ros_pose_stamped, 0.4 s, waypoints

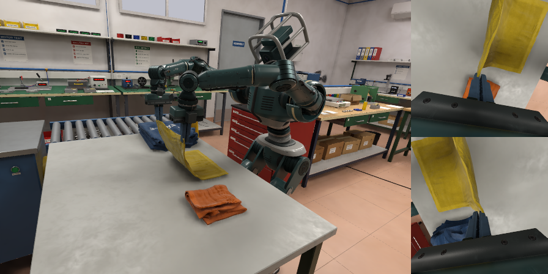R 594 -137 997, -1 9 -100, 100 0 -1, 3. L 592 130 996, 0 -11 -99, -100 0 0, 3. Base. Camera 931 826 1274, -49 -81 -33, -86 50 6
right_pose: {position: {x: 0.5936, y: -0.1374, z: 0.9968}, orientation: {x: -0.706, y: -0.707, z: -0.031, w: 0.035}}
right_gripper: {position: 0.0027}
left_pose: {position: {x: 0.5923, y: 0.1304, z: 0.9959}, orientation: {x: 0.706, y: -0.707, z: 0.038, w: 0.037}}
left_gripper: {position: 0.0027}
base: {forward: 0.0000, left: 0.0000, turn_left: 0.000}

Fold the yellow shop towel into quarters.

right_pose: {position: {x: 0.5936, y: -0.1375, z: 0.9973}, orientation: {x: -0.705, y: -0.708, z: -0.031, w: 0.035}}
right_gripper: {position: 0.0000}
left_pose: {position: {x: 0.5922, y: 0.1305, z: 0.9959}, orientation: {x: 0.705, y: -0.707, z: 0.038, w: 0.037}}
left_gripper: {position: 0.0002}
base: {forward: -0.0435, left: 0.0000, turn_left: 0.000}
